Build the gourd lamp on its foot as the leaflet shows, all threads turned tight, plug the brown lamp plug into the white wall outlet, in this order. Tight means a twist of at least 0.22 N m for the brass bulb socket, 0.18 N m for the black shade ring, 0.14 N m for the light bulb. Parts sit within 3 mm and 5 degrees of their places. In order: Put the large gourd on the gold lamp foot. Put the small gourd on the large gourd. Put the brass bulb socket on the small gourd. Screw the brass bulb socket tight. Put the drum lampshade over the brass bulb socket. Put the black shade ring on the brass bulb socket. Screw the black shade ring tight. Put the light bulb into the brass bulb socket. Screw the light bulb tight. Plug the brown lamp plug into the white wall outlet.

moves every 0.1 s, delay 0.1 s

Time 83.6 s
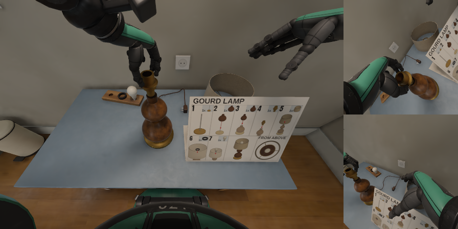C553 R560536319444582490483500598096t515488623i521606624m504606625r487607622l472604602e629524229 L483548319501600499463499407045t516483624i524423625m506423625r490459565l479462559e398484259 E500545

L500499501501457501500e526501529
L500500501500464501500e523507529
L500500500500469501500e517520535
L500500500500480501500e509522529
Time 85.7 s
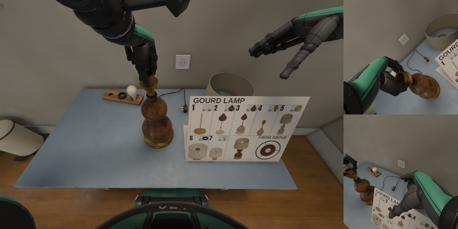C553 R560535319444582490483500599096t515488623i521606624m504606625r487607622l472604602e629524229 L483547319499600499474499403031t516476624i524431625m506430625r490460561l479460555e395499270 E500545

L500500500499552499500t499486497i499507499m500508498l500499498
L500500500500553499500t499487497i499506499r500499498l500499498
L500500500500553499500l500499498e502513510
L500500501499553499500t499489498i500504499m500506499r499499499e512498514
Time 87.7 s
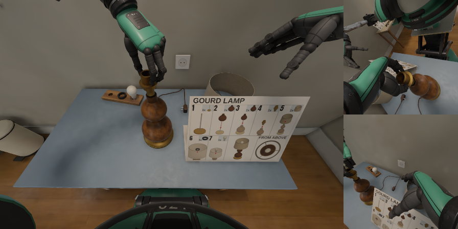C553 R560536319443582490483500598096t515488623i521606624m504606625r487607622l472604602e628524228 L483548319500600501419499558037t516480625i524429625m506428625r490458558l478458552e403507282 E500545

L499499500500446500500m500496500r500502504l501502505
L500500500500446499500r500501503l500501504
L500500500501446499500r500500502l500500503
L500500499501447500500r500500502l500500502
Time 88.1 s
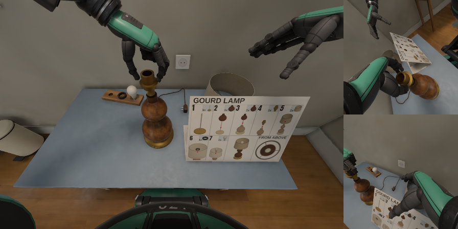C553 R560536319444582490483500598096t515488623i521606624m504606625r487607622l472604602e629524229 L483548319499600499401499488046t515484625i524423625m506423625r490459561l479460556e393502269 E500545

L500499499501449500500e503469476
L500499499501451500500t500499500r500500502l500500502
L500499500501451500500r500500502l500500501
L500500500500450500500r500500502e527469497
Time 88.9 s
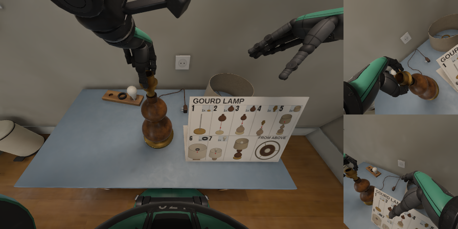C553 R560536319444582490483500598096t515488623i521606624m504606625r487607622l472604602e629524229 L483548319501600499499499400045t515483625i524423625m506423625r490460566l478461559e404482263 E500545

L501500500501469501500e518518534
L500500499500480501500e509520527
hold
hold
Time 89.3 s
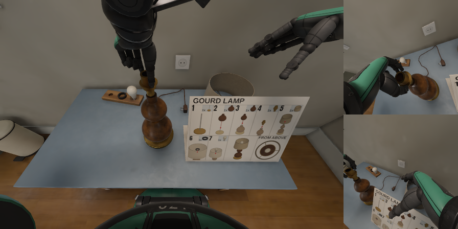C553 R560536319444582490483500599096t515488623i521606624m504606625r487607622l472604602e628524228 L483548319501600500541500409045t515483625i524423625m506423625r490460566l479461559e411488275 E500545

L500500500500500500500
Lt500497500i499503500m500503500
Lt500495500i499505500m500505500
Lt500494500i500505500m500505500
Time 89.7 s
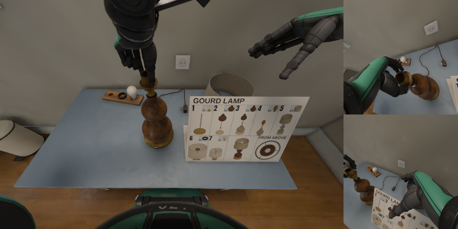C553 R560536319444582490483500599096t515488623i521606624m504606625r487607622l472604602e629524229 L483548319501600500543500409044t515483625i524423625m506423625r490460566l479461559e411488276 E500545

L500500499500501500500t500495500i500505500m500505500
Lt500496499i500501500m500502500
L500499499500502500500t500492498i500503499m500504499r500500498l500500499
L500500500500506500500t500489497i499505499m500506498r500500497l500500497
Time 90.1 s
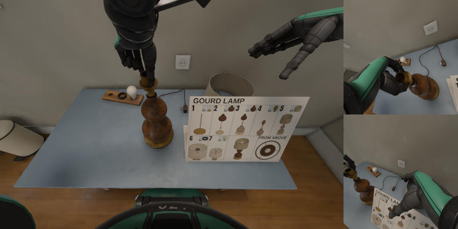C553 R560536319444582490483500599096t515488623i521606624m504606625r487607622l472604602e629524229 L483548319501600500542500409033t516477625i524429625m506428626r490460566l479461559e411488275 E500545

L500500500500524500500i499506499
L500500500500542500500t500489498i499506499m500507498r500500497l501500497e462522487
L499499499500552500500i500505499r500500497
L499499499500554499500l501499498e460534483
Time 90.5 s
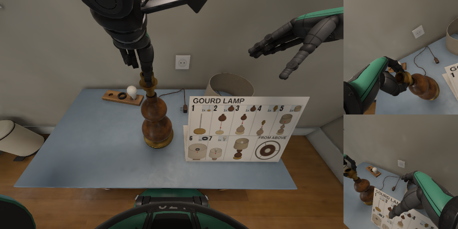C553 R560536319443582490483500598096t515488623i521606624m504606625r487607622l472604602e628524229 L483548319500600500511500401031t515475624i523430625m506429625r490460563l479461556e402493273 E500545

L499500499499554499500t500488497r500500497l500500498
L500500500499554499500m500507498l500500498e477530491
L500500500500553499500r499500497l500500498
L500500500500553499500t500490497m500506498l500499498
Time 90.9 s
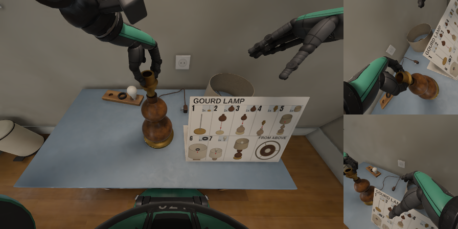C553 R560536319444582490483500599096t515488623i521606624m504606625r487607622l472604602e629524229 L483548318500600499438499421030t516475624i524430625m506429625r491460559l479460553e390505267 E500545

L500500500500552499500t500490498r500499498e505509511
L500500500500552500500i499504499l500499499e513495514
L500499500500553500500t500487497i499505499m500507498r500499499e522487519
L500499500500554500500r499499499l500499499
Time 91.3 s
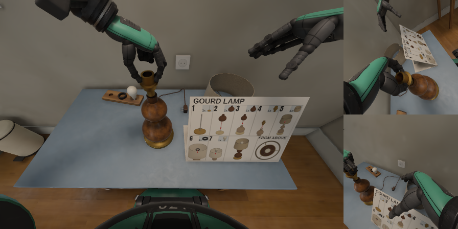C553 R560536319444582490483500599096t515488623i521606624m504606625r487607622l472604602e629524228 L483549319500600499401499484031t516476624i524431625m506429625r490459557l479459552e391509270 E500545

L500499501500554499500r499498499
L500499501499553499500
L501499500499537500500
L501499500500517501500
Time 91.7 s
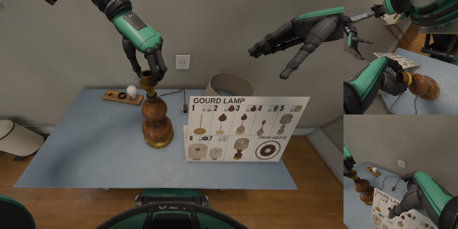C553 R560536319444582490483500599096t515488623i521606624m504606625r487607622l472604602e629524228 L482548319500600499417500556030t516475624i524431625m506429625r490457556l478458551e403508282 E500545

Lt498488497m500505498
Lt498489497i499504499
Lt498490498i500504499m500504499
Lt499496500i500502500m500502500
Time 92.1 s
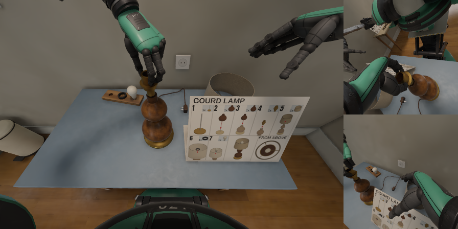C553 R560536319444582490483500599096t515488623i521606624m504606625r487607622l472604602e629524229 L482548319499600499427500568031t517476624i524430625m506429625r490457556l478458551e406508284 E500545

Lt501500500i500499500m500500501
L500499499500497500500t500501500m500499500
L500499499500494500500t500501500i500498500m500498500
L500500500500479500500t500502500i500497500m500497499
L500500500500460500500t500504500i500495500m500495500
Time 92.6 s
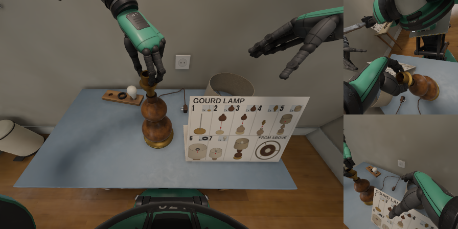C553 R560536319444582490483500599096t515488623i521606624m504606625r487607622l472604602e629524228 L482548319499600499424500565034t517478625i524429625m506428625r490457556l478458551e405508284 E500545

L500500499501449500500t499506500i500495500r500501502l500501501
L500499499501446500500t499504500r500502506l501502505e471491467
L500499499501446500500t499502500r500501505l500502504
L500500500501446500500t499500500l501501506
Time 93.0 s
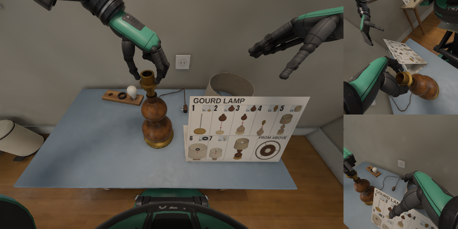C553 R560536319444582490483500598096t515488623i521606624m504606625r487607622l472604602e629524229 L483548319499600499400499506045t516483625i524424625m506423625r490459558l478459552e394505273 E500545

L500500500501447500500m501500500r500502503e493478474
L500499500501449500500r500502504l501500504
L500499499501450500500l500500502e513462481
L500499499501449500500r500500502
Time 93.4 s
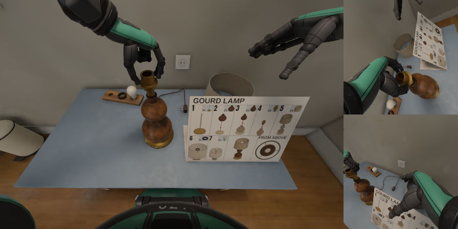C553 R560536319444582490483500598096t515488623i521606624m504606625r487607622l472604602e629524229 L483548319499600499423499436045t515484625i524423625m506423625r490461564l479461558e391496262 E500545

L500499500501448501500r500499501e530464497
L500500500501447501500r500499501e531481515
L501500501501450501500e529495528
L500499501501456501500e527503532
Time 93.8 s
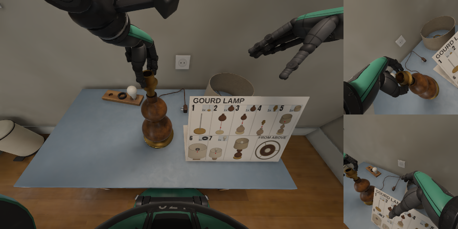C553 R560536319444582490483500598096t515488623i521606624m504606625r487607622l472604602e628524229 L483548319500600498485499401045t515484625i524423625m507423625r490460566l478461559e401483261 E500545

L500500500501461501500e525511534
L500500500501471501500e517517531
L500500500500485501500
hold
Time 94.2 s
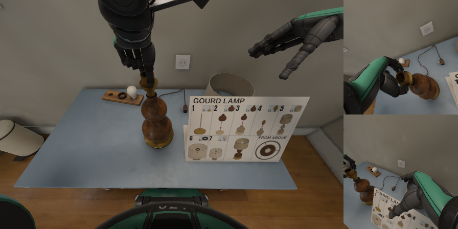C553 R560536319444582490483500599096t515488623i521606624m504606625r487607622l472604602e628524229 L483548319501600500539500408045t515484625i524423625m507423625r490460566l478461559e410487274 E500545

hold
hold
hold
Lt500497500i500502500m500503500
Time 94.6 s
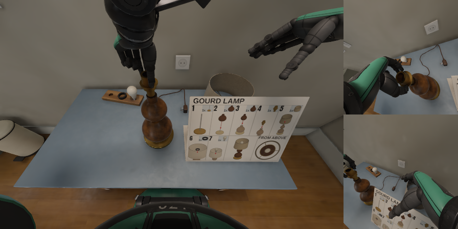C553 R560536319444582490483500599096t515488623i521606624m504606625r487607622l472604602e629524229 L483548319500600500543500410045t515484625i524423625m507423625r490460566l478461559e411488275 E500545

L500500500500501500500t500495500i500505500m500505500
Lt500494500m500505500
L500500499500501500500t500495500i500504500m500505500
L500500499500502500500i500501500m500501499
L500499500500506500500t500493499i499503500m500504499r500500499l501500499e493506500
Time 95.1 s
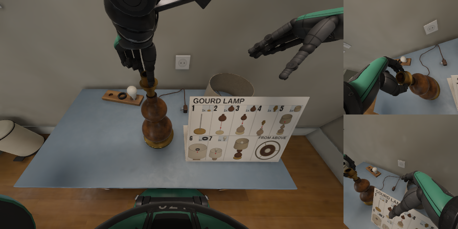C553 R560536319444582490483500599096t515488623i521606624m504606625r487607622l472604602e629524229 L483548319500600500542500409034t516478625i524428625m507428625r490460566l478461559e411488275 E500545

L500499500500524500500t500487497i499506499m499506498r500500497l501500497
L500500500500542499500t501484496i499508499m499508498
L500500500500552499500t501486496r500500497e456529483
L500500500500554499500i500508499m500508498r500500497l500500498
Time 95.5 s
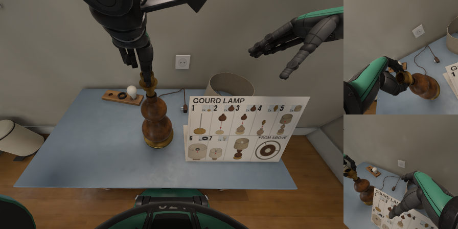C553 R560536319443582490483500599096t515488623i521606624m504606625r487607622l472604602e628524228 L483548319500600499511499401030t515475624i523429625m506430625r490460563l479461557e402492272 E500545

L500500500500554500500t500488497i500507498l501500498e469533487
L500500500500554500500t500490498i499506499m501507499r500500497l500499498
L500500500499554500500t500491498i499505499m501505499r500499497l500499498
L500499500499554499500t500491498i499504499l500500498
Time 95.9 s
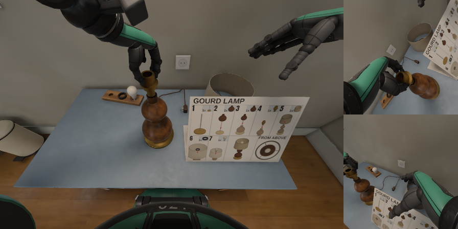C553 R560536319444582490483500599096t515488623i521606624m504606625r487607622l472604602e629524228 L483548319499600499438499421030t516476624i524430625m506430625r490460560l479460555e390505267 E500545

L500500500500554499500t499493499i500503500m500504499r500499498l500499498e506509512
L501500500500553499500t499494499i500502499m500503499e513495514
L501499500500553500500t499495499r500498499e522487519
L501499500500554500500t499495499i500501499m500502499r500499500l500500501
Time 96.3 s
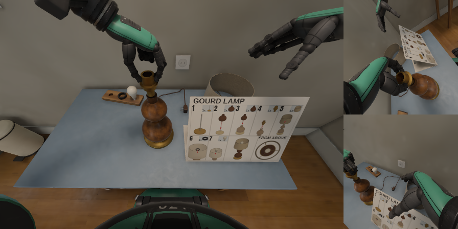C553 R560536319444582490483500599096t515488623i521606624m504606625r487607622l472604602e629524228 L483548319499600500401499486031t515477624i524430625m506430625r490459558l478459552e391509271 E500545

L501499500500555500500t499494499r500499501
L501499500499552500500t500491498i499503500m500504499
L501499500499535500500t500488498i499504500m500505499r500500499l501500499
L501499499500515500500t499488497i499505499r499499498
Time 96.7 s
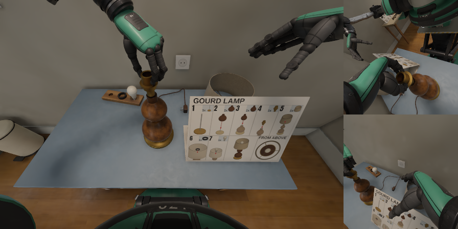C553 R560536319444582490483500599096t515488623i521606624m504606625r487607622l472604602e629524228 L483548319500600500418500558031t516477624i524430625m506430625r490458558l478459553e403508282 E500545

Lt498490498
Lt497492498i499503499m500503499l500499499
Lt498494499i500502500m500502499
Lt500498500i500501500m500501500l500501500
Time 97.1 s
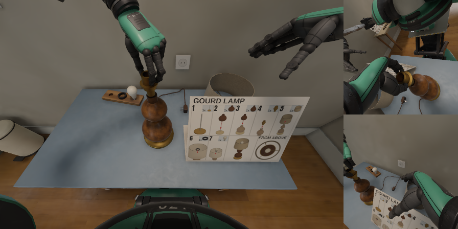C553 R560536319444582490483500599096t515488623i521606624m504606625r487607622l472604602e629524229 L483548319500600500427500568031t516477624i524430625m506431625r490457557l479459552e406509284 E500545

Lt501500500i500499500m500499500l500501501
L500500500500497501500t501501500
L500500500500493500500t500501500i500498500m500498500
L500500500500477500500t500502500i500497500m500497500
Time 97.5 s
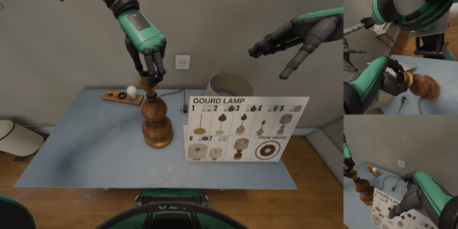C553 R560536319444582490483500599096t515488623i521606624m504606625r487607622l472604602e629524229 L483548319500600500426500567034t517479625i524429625m506430625r489457557l478459552e406508284 E500545

L499500499500459501500t500504500i500495500m500494500r500501501
L498500499500448501500t499505499i500495500m500494500r500500502l500500502
L499500499501446500500t499503500r501503504l501502505e470491466
L499500499501446499500t499501500r501503504
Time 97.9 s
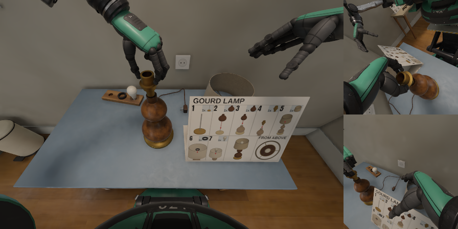C553 R560536319443582490483500598096t515488623i521606624m504606625r487607622l472604602e629524228 L483548319498600499403498523043t516483625i524424625m506424625r490458558l478459553e397506276 E500545

L500499499501446499500r500502504l500500503
L500499499501447500500r500501503l500500502e495477475
L501499499501449500500
L500500500501450500500r500500502e515462483
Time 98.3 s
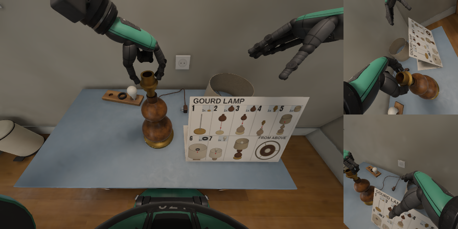C553 R560536319444582490483500598096t515488623i521606624m504606625r487607622l472604602e629524229 L483548319499600499414499449046t515484625i524423625m506423625r490460563l478460557e390499264 E500545

L500500500501450500500l501500501
L500500500500448501500r500500502l501500501e530465499
L500500500500446501500r500499502e530483517
L500500500501448501500e529497530
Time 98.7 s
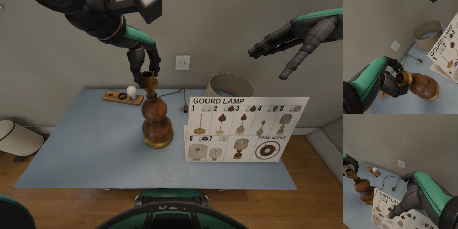C553 R560536319444582490483500598096t515488623i521606624m504606625r487607622l472604602e629524229 L483549319501600498469498405046t515484625i524423625m506423625r490461565l479461559e399484260 E500545

L500500501501451501500e529505535
L500500500501459501500e525515537
L500500499501476501500e514515526
L500499500
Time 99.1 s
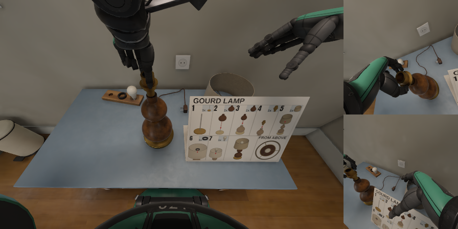C553 R560536319444582490483500599096t515488623i521606624m504606625r487607622l472604602e629524229 L483548319501600499536499407046t515484625i524423625m506423625r490460566l479461559e410486272 E500545

hold
hold
hold
hold
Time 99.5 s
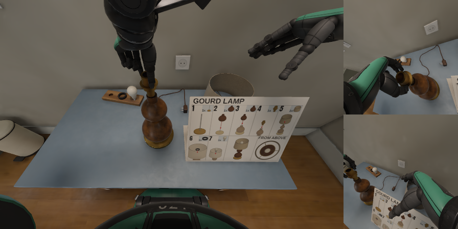C553 R560536319444582490483500598096t515488623i521606624m504606625r487607622l472604602e629524229 L483548319501600500542500409046t515484625i524423625m506423625r490460566l479461559e411488275 E500545

L501501500
hold
hold
hold
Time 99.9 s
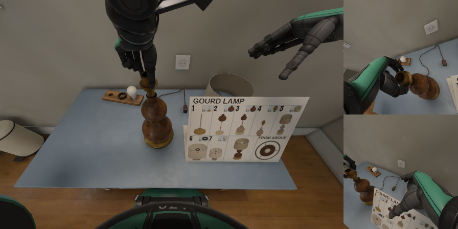C553 R560536319444582490483500599096t515488623i521606624m504606625r487607622l472604602e629524229 L483549319501600500542500409046t515484625i524423625m506423625r490460566l479461559e411488275 E500545

Lt500496500i500503500m500504500
Lt500495500i500505500m500505500
L500499500500501500500t500495500m500505500
Lt499495500i500504500m500505500
L500500500500502500500t500497499i500501500m500502499e497504501
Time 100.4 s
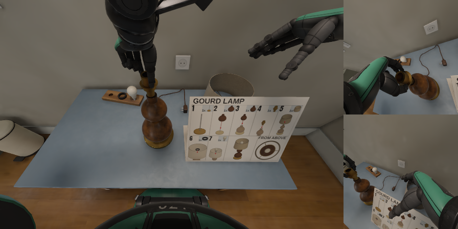C553 R560536319444582490483500599096t515488623i521606624m504606625r487607622l472604602e629524229 L483549319501600500542500409037t516479625i524427625m506427625r490460566l479461559e411488275 E500545

L500500499500506500500t500492499i499503500m500504499r500500498l500500499e493506500
L500500499499524500500t501487497i499506499m500506498r500500497l500500497
L500500499499542500500r500500497
L499500499500552499500t501486497i500508499m500509498r500500497l501500497e456530483
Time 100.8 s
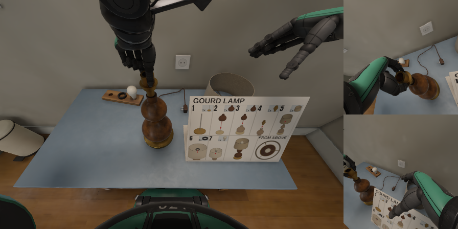C553 R560536319443582490483500599096t515488623i521606624m504606625r487607622l472604602e628524228 L483549318500600499528499404031t515475624i523429625m506429625r490460565l479461558e407490274 E500545

L499500499500554499500r500500497
L499500500500554499500i499508498r500500497l501499498
L500500500499554500500t499490497i499506498m501507498r500500497l500500498e476531491
L500500500499554500500t499493498i499504499m501505499l500500498
